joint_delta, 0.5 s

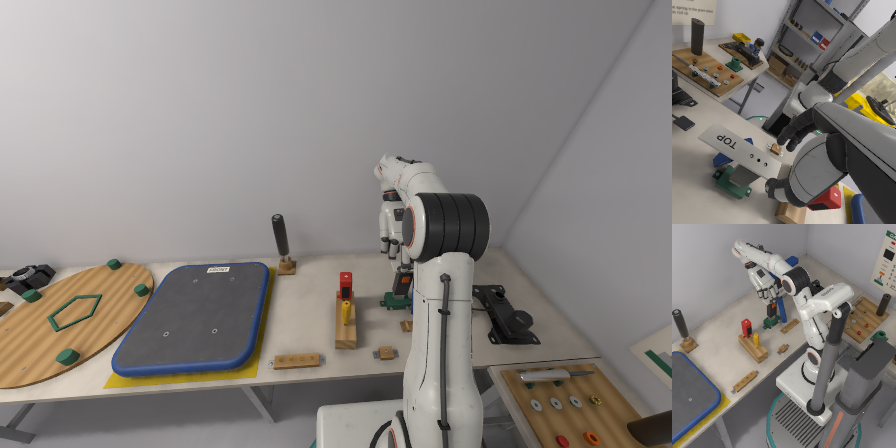R joints 6 30 78 -63 143 118, 532 -100 1015, -3 -4 -100, -100 -1 3, 63, tips 22 24 177, 34 108 179, 8 109 178, -14 59 92, -30 55 84. Torso joints 486. Base. Camera 28 150 1566, 78 -5 -62, -7 -100 0

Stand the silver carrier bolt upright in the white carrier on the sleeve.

R500500500500500500527t500462499i490535499m500452435r500498502l500500501 B500500500
